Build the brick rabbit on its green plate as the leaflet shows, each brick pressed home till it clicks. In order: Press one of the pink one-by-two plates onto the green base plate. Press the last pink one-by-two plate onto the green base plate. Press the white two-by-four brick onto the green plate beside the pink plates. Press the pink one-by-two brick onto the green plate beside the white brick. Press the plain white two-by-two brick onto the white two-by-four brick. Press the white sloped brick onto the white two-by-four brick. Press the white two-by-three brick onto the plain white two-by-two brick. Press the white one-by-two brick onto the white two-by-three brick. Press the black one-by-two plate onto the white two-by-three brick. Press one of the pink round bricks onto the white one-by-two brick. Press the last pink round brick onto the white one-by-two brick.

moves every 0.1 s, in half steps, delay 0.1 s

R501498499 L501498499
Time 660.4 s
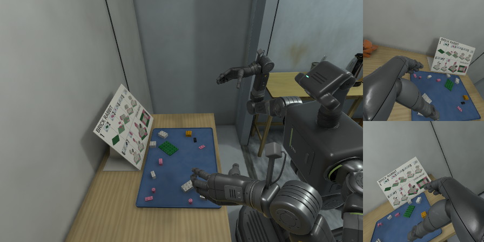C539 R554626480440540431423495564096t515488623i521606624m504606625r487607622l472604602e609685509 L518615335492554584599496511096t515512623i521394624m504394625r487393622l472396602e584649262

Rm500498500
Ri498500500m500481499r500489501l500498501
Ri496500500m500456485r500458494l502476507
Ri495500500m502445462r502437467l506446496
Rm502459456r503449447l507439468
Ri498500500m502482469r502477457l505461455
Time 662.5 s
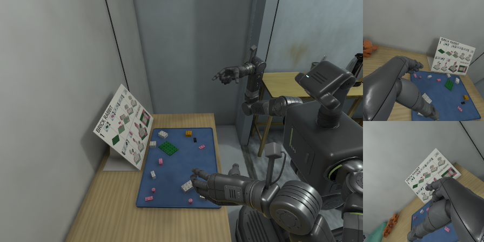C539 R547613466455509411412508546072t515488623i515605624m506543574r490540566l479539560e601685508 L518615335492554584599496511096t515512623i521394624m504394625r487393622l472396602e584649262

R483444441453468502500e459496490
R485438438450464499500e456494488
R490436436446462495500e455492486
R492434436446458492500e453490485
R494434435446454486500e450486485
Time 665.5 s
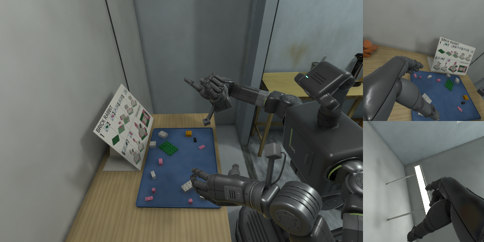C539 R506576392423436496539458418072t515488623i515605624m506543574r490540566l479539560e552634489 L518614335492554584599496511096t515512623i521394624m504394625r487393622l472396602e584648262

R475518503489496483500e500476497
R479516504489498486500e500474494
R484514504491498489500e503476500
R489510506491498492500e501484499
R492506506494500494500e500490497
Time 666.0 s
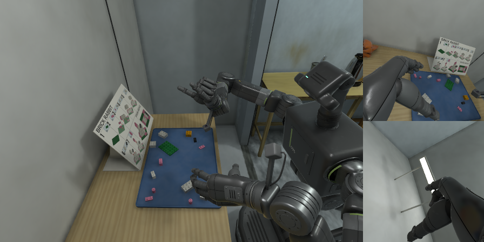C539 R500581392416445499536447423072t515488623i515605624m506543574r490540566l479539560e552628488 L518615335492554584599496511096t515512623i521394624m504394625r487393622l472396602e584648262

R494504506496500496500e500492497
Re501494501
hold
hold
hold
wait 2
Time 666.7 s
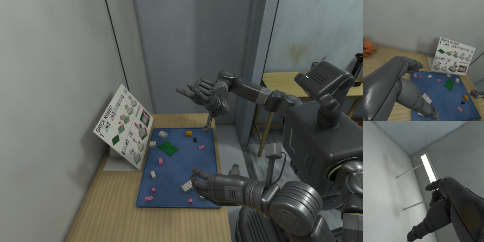C539 R499581393415447500535445424072t515488623i515606624m506543574r490540566l479539560e553627488 L518615335492554584599496511096t515512623i521394624m504394625r487393622l472396602e584648262

R506496503
hold
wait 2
R503496503499500496500t500502500i500499500
R504496507499500490500t500507502i500493502
R510494515497502480500t500512501i500489501
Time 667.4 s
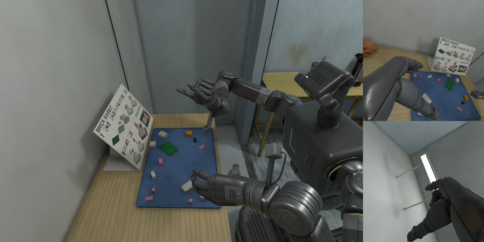C539 R499581393415448500534445424071t515488623i515605624m506543574r490540566l479539560e553627489 L518615335492554584599496511096t515512623i521394624m504394625r487393622l472396602e584649262

R514496523496502473500t500514500i500485498
R517504528496504465500t500511497i500488495
R517518528494504460500t500509492i500489487
R517538528495504459500t500511484i500489485
R516556527495502459500t501510485i501490488e524488524
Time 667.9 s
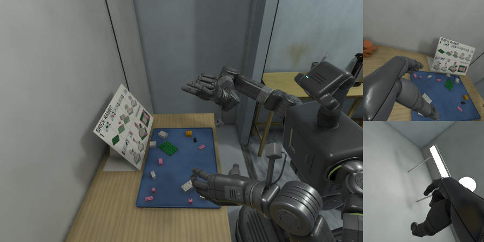C539 R501583398405469503518436426043t515506621i516585619m506543574r490540566l479539560e557622493 L518615335493554584599496511096t515512623i521394624m504394625r487393622l472396602e584649262

R514566528494502460500t501510490i501491495
R516572530493504459500t500504496i500497499
R513576530494504458500t500503499i500497500
R513576530495504459500
R513576530495502459500t500505499i501494498m500500498r500500498l500500499e523504520
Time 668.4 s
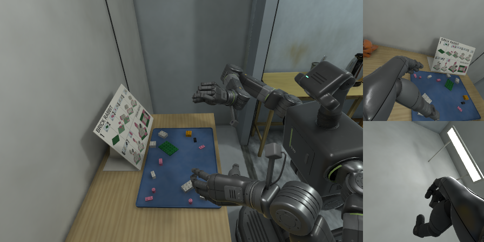C539 R505603406400508506490430429024t516519607i517573608m506543574r490540566l479539560e563623500 L518615335493554584599496511096t515512623i521394624m504394625r487393622l472396602e584649262

R514576528495502459500t500503500i500499500m500500501r500500499l500499500
R513574527494504460500t500504499i500496499m500500499r500500499l500500499
R512574528494504460500t500499501i499502501m500500501r500500501l500500501
R512574528494504458500t501500500i500502500
R510576530494502458500e527510524
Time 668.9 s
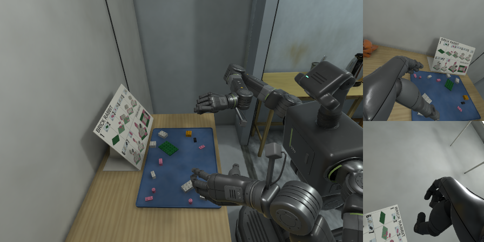C539 R508624413409541508465435433019t516522606i517570607m506543574r490540566l478539559e569626505 L518615335492554584599496511096t515512623i521394624m504394625r487393622l472396602e584649262

R512576528495502459500i500501500e526508520
R510576530495504459500e524508518
R512576528495504459500
R509576528493504459500
R509578528494502460500
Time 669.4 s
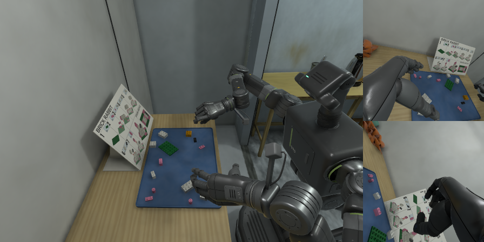C539 R511644419429570507442448437020t517523606i517571607m506543574r490540566l478539560e575629510 L518615335492554584599496511096t515512623i521394624m504394625r487393622l472396602e584648262

R507578530495502459500
R509578528495502459500
R509580528494504458500
R509580528495504459500
R507578530494504460500e514510508
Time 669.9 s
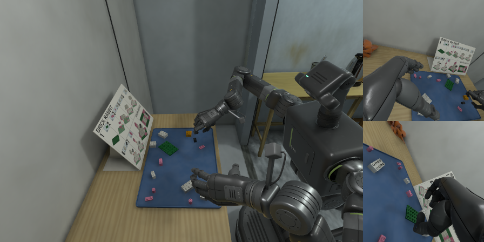C539 R513663426455589505427466440020t517523606i517571607m506543574r490540566l478539560e579633513 L518615335492554584599496511096t515512623i521394624m504394625r487393622l472396602e584648262

R507578530494502460500e513508507
R507576530494502460500
R507566527495502462500
R509554525496502465500
R506532517497502475500
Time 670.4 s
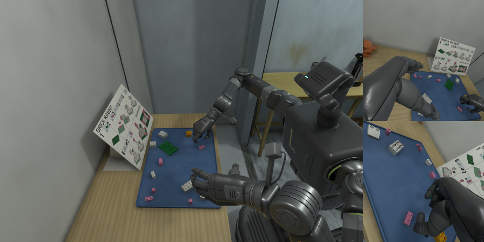C539 R516683433487599501418490443020t517523606i517571607m506543574r490540566l478539560e582636515 L518615335492554584599496511096t515512623i521394624m504394625r487393622l472396602e584649262

R504516510498502484500
R503506503
R501500501
hold
hold
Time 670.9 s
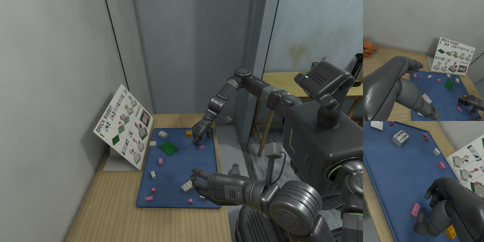C539 R517688435500600500417500444020t517523606i517571607m506543574r490540566l478539560e581637514 L518615335492554584599496511096t515512623i521394624m504394625r487393622l472396602e584649262

hold
hold
hold
R501498499
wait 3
R501510501
R500522503
R500530503
R501530501
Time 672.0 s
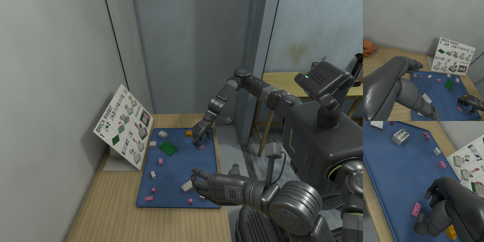C539 R517690435500600500417500444020t517523606i517571607m506543574r490540566l478539560e581637514 L518615335492554584599496511096t515512623i521394624m504394625r487393622l472396602e584649262

R503524500500498500500
R503518500t500502500i500497500
R501510501t500505500i500495500
R501506501
Ri500495500
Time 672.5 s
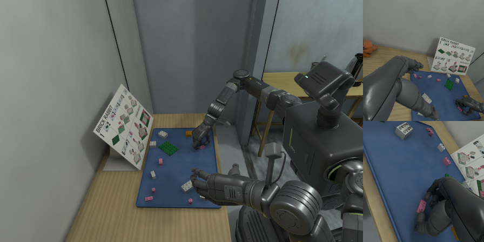C539 R517696435500600500418500443015t517526606i517568608m506543574r490540566l478539560e581639514 L518615335492554584599496511096t515512623i521394624m504394625r487393622l472396602e584649262

Ri500495500
Rt500501500i500495500
Rt500502500i500495500
Rt500499500i500499499l501500499
Rt501503499i501496498m500500499r500500498l501500498
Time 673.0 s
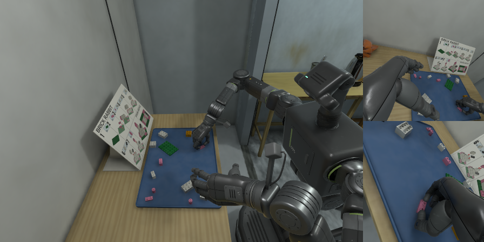C539 R517696435500600500418500443011t517527607i518563608m506543574r490540566l479539560e581639514 L518615335492554584599496511096t515512623i521394624m504394625r487393622l472396602e584649262

R497498500500504500500t500506497i501494496m500500497r500500497l501500497
R493496501500508500500t500507497i501493497r500500497
R479494504500518500500t500508497i501491497m500500497r500500497l501500497
R469492506500528500500m500500497r500500497
R460490509501536501500m500500497r500500497l501500498
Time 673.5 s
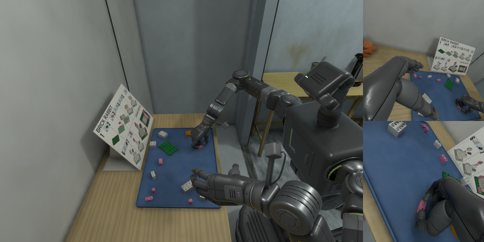C539 R513696436500600500412500453010t517528607i518564609m506543570r490540562l479539556e579639513 L518615335492554584599496511096t515512623i521394624m504394625r487393622l472396602e584649262

R458490509501538501500t501508496m500500497r500500497l500500498e469490480
R455488512500538500500
R455488512500540500500i502491495m500500497r500501497l500500498
R455490512500540500500
R455490509501540501500m500500497l500501498
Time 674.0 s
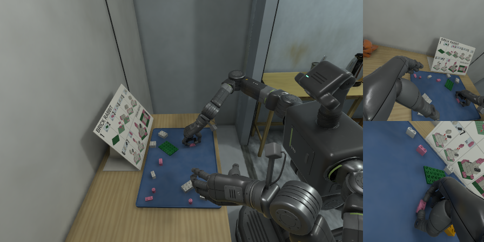C539 R503694439501600500402501482010t518528607i518564609m506543566r490540558l479539553e573637509 L518615335492554584599496511096t515512623i521394624m504394625r487393622l472396602e584648262

R456488510501538501500
R456488510501540501500m500501498r499501499l500501499
R456488510501540501500
R456490510500538500500e463490466
R456490510500538500500t500508496m500501500r500501499l500501499
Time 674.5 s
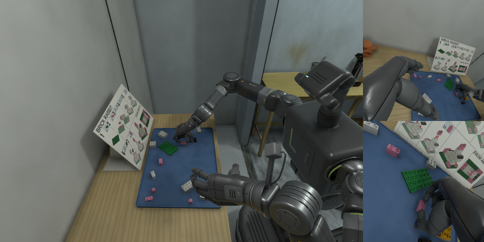C539 R492692441500600500401500515011t518528607i518564609m506544563r490541557l478540552e564637503 L518615335492554584599496511096t515512623i521394624m504394625r487393622l472396602e584648262

R455488512500540500500
R455488509501540501500
R456490510501540501500
R456494510501538501500
R458500512500538500500
